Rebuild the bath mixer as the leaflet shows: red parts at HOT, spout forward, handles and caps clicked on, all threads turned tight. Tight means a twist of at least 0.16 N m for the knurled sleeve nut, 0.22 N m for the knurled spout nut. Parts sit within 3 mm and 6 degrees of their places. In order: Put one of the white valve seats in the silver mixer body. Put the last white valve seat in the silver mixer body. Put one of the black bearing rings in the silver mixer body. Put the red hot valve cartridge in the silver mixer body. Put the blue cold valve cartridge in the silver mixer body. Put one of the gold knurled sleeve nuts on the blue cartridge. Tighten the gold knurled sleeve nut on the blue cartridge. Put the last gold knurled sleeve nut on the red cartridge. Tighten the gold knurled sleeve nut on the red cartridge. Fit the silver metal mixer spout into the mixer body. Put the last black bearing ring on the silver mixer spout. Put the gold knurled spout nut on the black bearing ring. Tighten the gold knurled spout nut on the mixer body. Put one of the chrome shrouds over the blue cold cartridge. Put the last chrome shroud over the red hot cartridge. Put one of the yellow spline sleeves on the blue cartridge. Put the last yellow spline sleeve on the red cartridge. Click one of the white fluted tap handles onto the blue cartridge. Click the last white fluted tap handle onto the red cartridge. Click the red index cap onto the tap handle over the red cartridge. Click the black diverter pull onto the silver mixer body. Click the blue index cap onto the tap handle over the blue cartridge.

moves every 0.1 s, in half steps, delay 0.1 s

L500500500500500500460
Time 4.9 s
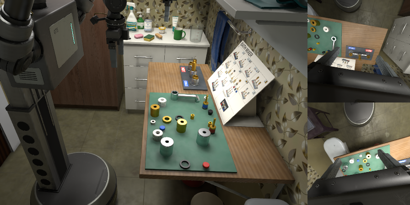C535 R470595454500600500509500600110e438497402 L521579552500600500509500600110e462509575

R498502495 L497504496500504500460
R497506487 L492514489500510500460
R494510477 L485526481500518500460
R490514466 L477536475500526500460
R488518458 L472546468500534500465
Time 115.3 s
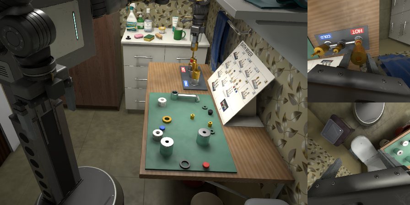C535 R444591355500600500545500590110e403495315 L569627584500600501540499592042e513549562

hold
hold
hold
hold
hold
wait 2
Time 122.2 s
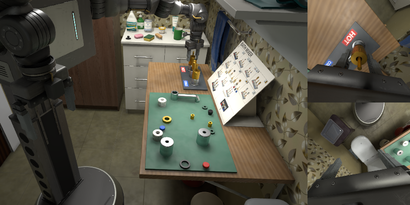C535 R444591355500600500545500590110e403495315 L568651584500600500583500555052e516564558

L500500500500384500500
L500500500500382500500e501500498
L498498499500382500500
L498498499500382500500e499498502
L500500500500384500500e501496498
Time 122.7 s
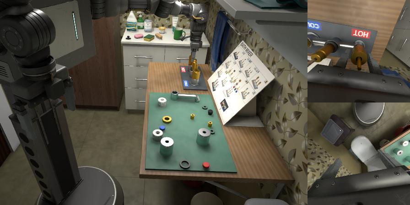C535 R444591355500600500545500590110e403495315 L568650584500600500498500600052e516564558

L500500500500384500500
L500500500498384499500e500500500
L498500499500382500500
L500498500500390500500e502502496
L500500500500426500500
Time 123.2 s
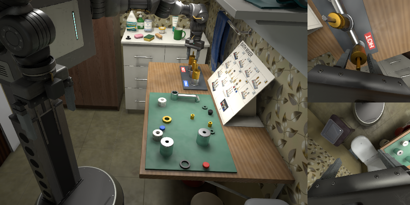C535 R444591355500600500545500590110e403495315 L569650584500600500415500553052e516564557

hold
L498500499500494500500
hold
hold
hold
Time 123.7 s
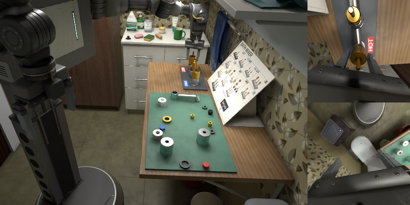C535 R444591355500600500545500590110e403495315 L568651584500600500405500533052e516565557

L500500500500500500480
hold
hold
hold
L500500500500524500500
L500500500500564500500
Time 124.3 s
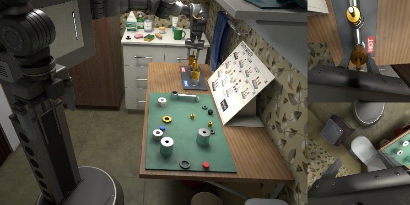C535 R444591355500600500545500590110e403495315 L569651584500600500406500533042e516565557

L500500500500598500500
L500500500500612500500
L500500500500616500500
L500500500500616500500
L500500500500614500500
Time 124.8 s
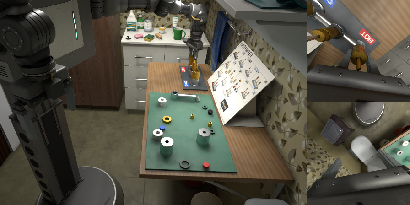C535 R444591355500600500545500590110e403495315 L568651584500600500463500593042e515563558

L500500500500612500500
L500500500500614500500
L500500500500614500500
L500500500500614500500e499498502
L500500500500614500500
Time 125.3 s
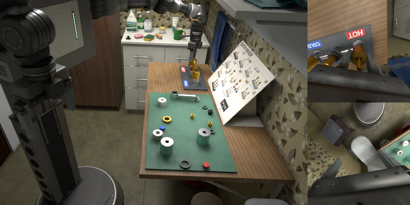C535 R444591355500600500545500590110e403495315 L568651584500600500556500583042e514560560

L500500500500614500500e500502500
L498500499500614500500
L499500497500614500500e499502502
L499500497500614500500
L499500497500614500500e498504499
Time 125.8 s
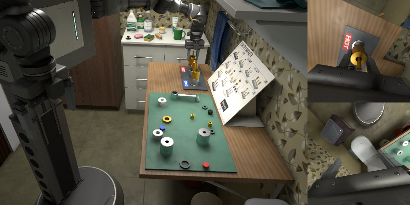C535 R444591355500600500545500590110e403495315 L569651584500600500600500500042e514559560

L498500499500614500500
L498500499500616500500e500504500
L498500499500616500500
L498500499500614500500e500502500
L498500499500612500500
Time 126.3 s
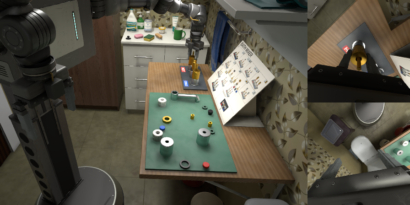C535 R444591355500600500545500590110e403495315 L569651584500600500556500417042e514560560

L498500499500612500500e500502500
L498500499500614500500
L498500499500616500500e501504498
L498500499500614500500
L498500499500614500500e500502500
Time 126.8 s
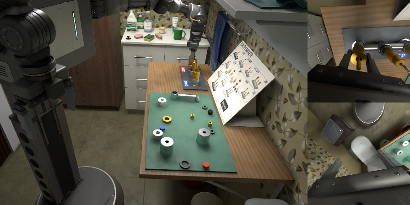C535 R444591355500600500545500590110e403495315 L569651584500600500463500407042e514560560

L498500499500614500500
L498500499500592500510e500502500
L498500499500550500509
hold
hold
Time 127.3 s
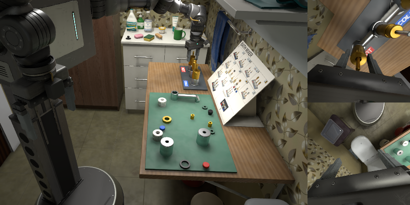C535 R444591355500600500545500590110e403495315 L568651584500600500411500454051e514560560

L500498500500474500500
L500498500500432500500
L500500500500398500500
L500500500500386500500
L500500500500384500500
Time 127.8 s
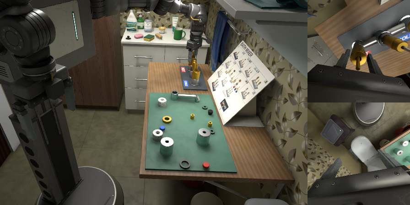C535 R444591355500600500545500590110e403495315 L568651584500600500443500418051e514561560

L500500500500382500500
L500500500500384500500
L500500500500384500500e504510493
L500500500500384500500e501502498
L498500499500382500500
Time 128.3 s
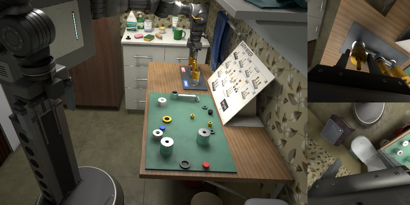C535 R444591355500600500545500590110e403495315 L569651584500600500538500408051e515564558

L498498499500384500500e499502502
L500498500500384500500e501500498
L500500500500384500500e500498500
L501500498500382500500e499496502
L500500500500382500500e500498500
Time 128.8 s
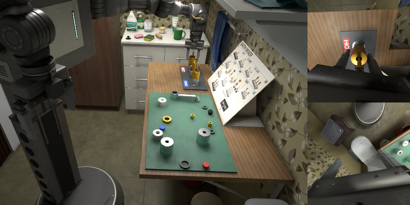C535 R444591355500600500545500590110e403495315 L568651584500600500598500482051e515564558

L500498500500382500500e502500496
L498500499500384500500e501504498
L498500499500384500500e500502500
L500500500500384500500e500498500
L500498500498382499500
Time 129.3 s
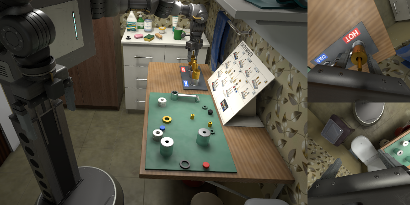C535 R444591355500600500545500590110e403495315 L568651584500600501568499573051e515565558

L500500500498382499500e500500500
L497500501500382500500e501500498
L500500500500384500500e502500496
L500500500500382500500e504502497
L500500500500382500500e502498501
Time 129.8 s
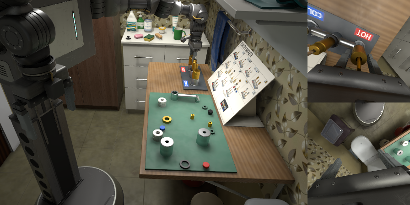C535 R444591355500600500545500590110e403495315 L568651584500600500475500597051e516564557

L500498500500382500500
L498498499500384500500e505508491
L498500499498384499500e507514486
L500500500498408499500e510510485
L500500500500450500500
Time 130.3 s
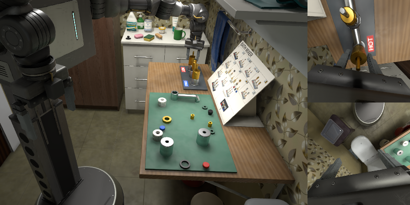C535 R444591355500600500545500590110e403495315 L568651584500600500405500532051e517566556

hold
L498500499500498500500
hold
hold
L500500500500500500481
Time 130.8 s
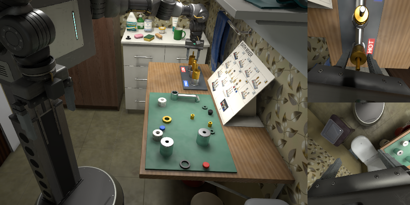C535 R444591355500600500545500590110e403495315 L568651584500600500402500519051e517566555

hold
hold
hold
hold
hold
L500498500500508500500
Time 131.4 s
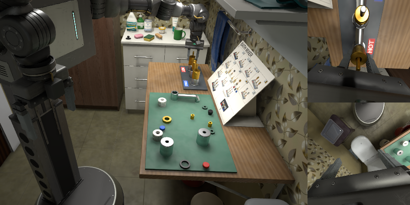C535 R444591355500600500545500590110e403495315 L569651584500600500402500519041e517567555

L500498500500544500500
L500498500500584500500
L500498500500610500500
L500498500500614500500
L500498500500616500500e492480516
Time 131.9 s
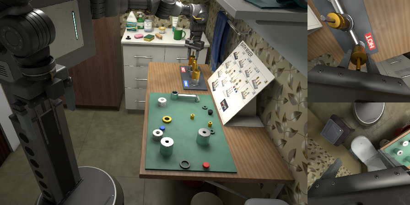C535 R444591355500600500545500590110e403495315 L568651584500600500428500569041e516565556

L500498500500616500500
L500498500500614500500
L500498500500614500500
L500498500500614500500
L500498500500614500500
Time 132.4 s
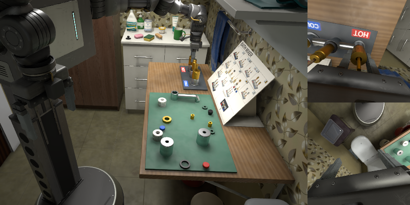C535 R444591355500600500545500590110e403495315 L568651584500600500518500598041e515561559

L500498500500616500500e498492504
L500498500500616500500e499498502
L501498498500614500500e500500500
L501498498500614500500e500498500
L499498497500616500500e498500499
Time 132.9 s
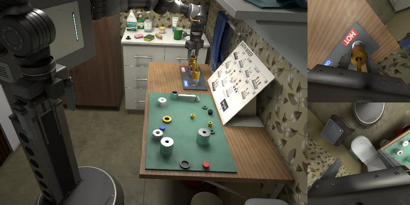C535 R444591355500600500545500590110e403495315 L569651584500600500592500540041e514560560

L499498497500616500500
L499498497500616500500e500498500
L498498499500616500500
L498498499500616500500e498504499
L498498499498616499500
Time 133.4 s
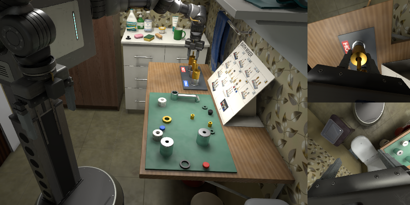C535 R444591355500600500545500590110e403495315 L569651584500600500584500446041e514560560

L498498499498616499500e502504501
L498498499498616499500
L498498499500614500500e500502500
L498498499500614500500
L498498499500614500500e500504500
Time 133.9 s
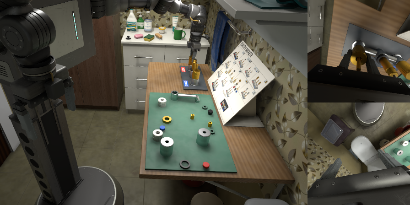C535 R444591355500600500545500590110e403495315 L569651584500600500501500400041e514560560

L498498499500614500500
L498498499500614500500e500502500
L498498499500608500510
L498498499500572500500
hold
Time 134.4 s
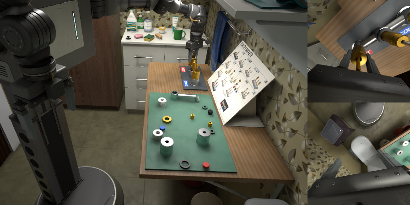C535 R444591355500600500545500590110e403495315 L569652584500600500420500440043e514560560

L498498499500506500500
L500500500500494500500
L500500500500456500500
L500500500500414500500
L500500500500390500500
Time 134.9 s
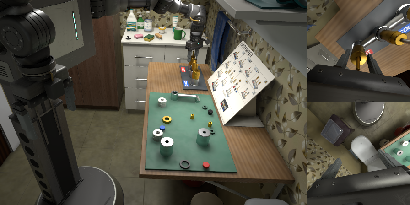C535 R444591355500600500545500590110e403495315 L569651584500600500428500431051e514560560

L500500500498384499500
L500500500500384500500
L500500500500382500500
L501500498500382500500
L500500500500384500500e504508493
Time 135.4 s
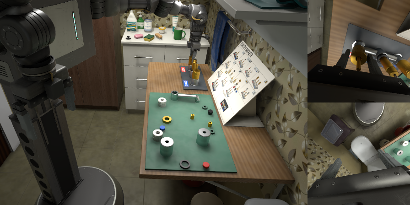C535 R444591355500600500545500590110e403495315 L569651584500600500518500402051e515563558

L498500499500384500500
L498500499500384500500e501500503
L498500499500384500500e498500504
L500498500500382500500e500498500
L499498502500382500500e501500498
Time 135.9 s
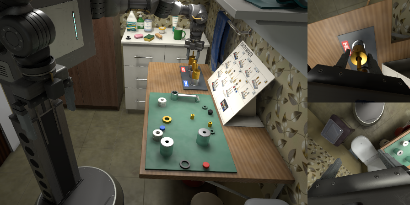C535 R444591355500600500545500590110e403495315 L568652584500600500592500462051e515565558

L500498500500384500500e502500496
L500500500500384500500e501500498
L500500500500382500500e501500498
L500500500500384500500e502500496
L498500499498384499500e500502500
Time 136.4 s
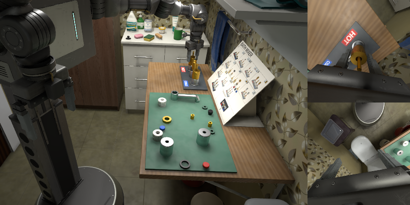C535 R444591355500600500545500590110e403495315 L569651584500600501582500558051e516565558

L498500499498384499500e499502502
L498500499500382500500e499500502
L500498500500384500500e501500498
L500498500500384500500e501498498
L500500500500382500500e501498498
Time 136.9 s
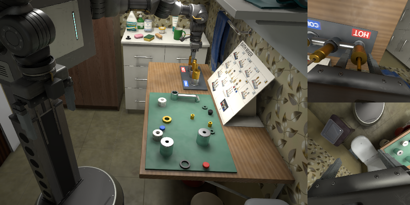C535 R444591355500600500545500590110e403495315 L568651584500600500496500600051e516565557

L500500500500382500500e500498500
L500500500500382500500e502500496
L498500499500384500500
L500500500498384499500
L500500500498390499500
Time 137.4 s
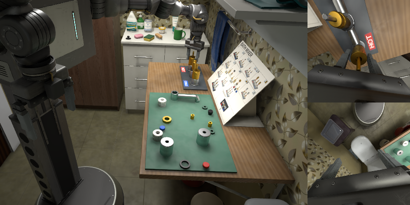C535 R444591355500600500545500590110e403495315 L568651584500600500414500551051e516565557

L498500499500428500500
L499500497500470500500
hold
L499498502500500500500
hold
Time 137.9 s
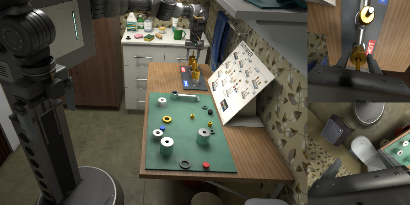C535 R444591355500600500545500590110e403495315 L568652584500600500401500511051e517567554

hold
L501500498
hold
L500500500500500500481
hold
hold
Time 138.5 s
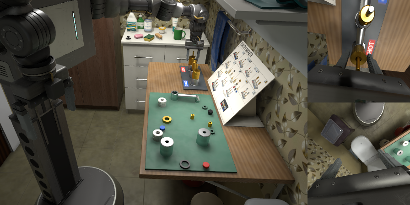C535 R444591355500600500545500590110e403495315 L568651584500600500401500511051e518567554

hold
L498500499500508500500
L498500499500544500500
L498500499500586500500
L500500500500610500500
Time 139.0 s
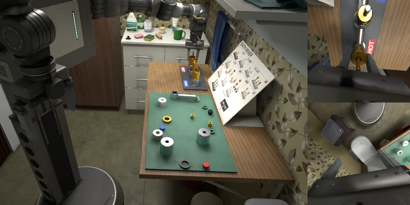C535 R444591355500600500545500590110e403495315 L569651584500600500402500521042e517567555

L500500500500618500500
L498500499500618500500
L498500499500616500500
L498500499500616500500
L498500499500616500500
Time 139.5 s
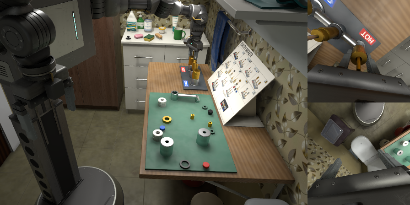C535 R444591355500600500545500590110e403495315 L569652584500600500462500592042e516564558

L498500499500616500500
L500500500500618500500
L498500499500616500500
L498500499500616500500
L498500499500616500500e496494504
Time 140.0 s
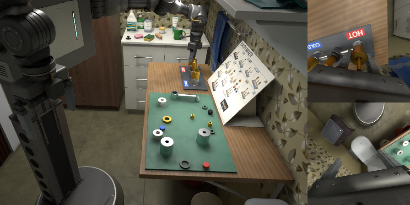C535 R444591355500600500545500590110e403495315 L569652584500600500557500582042e515561559

L498500499500616500500
L498500499500618500500e497502501
L498500499500616500500
L498500499500616500500e497502501
L498500499500616500500
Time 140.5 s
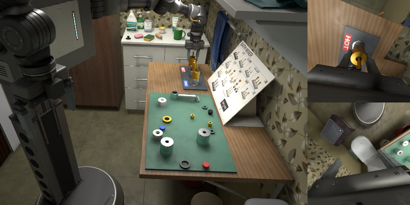C535 R444591355500600500545500590110e403495315 L569652584500600500600500497042e515560560

L498500499498616499500e499504502
L498500499498618499500
L498500499498618499500e497504501
L498500499498616499500
L498500499498616499500e499502502
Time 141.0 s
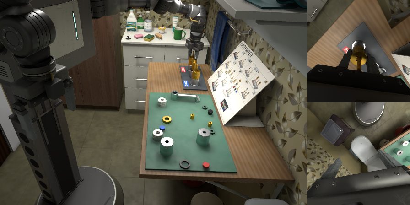C535 R444591355500600500545500590110e403495315 L569652584500600500552500414042e514560560

L498500499500616500500
L498500499500616500500e500506500
L498500499500616500500
L498500499500616500500e501506498
L498500499500610500510
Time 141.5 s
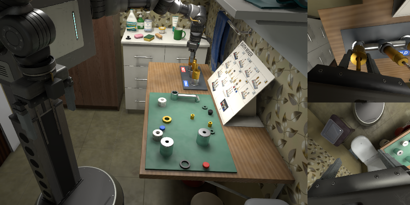C535 R444591355500600500545500590110e403495315 L569652584500600500457500410042e514560560

L498500499500572500509
hold
L500498500500506500500
L502498501500492500500
L502500501500456500500
